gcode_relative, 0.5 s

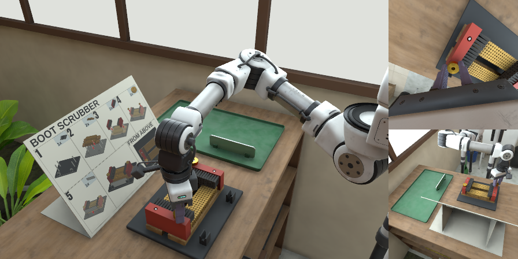R 569 289 107, 0 1 -100, 75 -66 0, 26. Base. Camera 203 733 729, 48 -68 -55, -82 -57 -2

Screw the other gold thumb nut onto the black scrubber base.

G91 G1 X0.0 Y0.0 Z0.0 A0.1 B0.3 C-53.2 S0.0
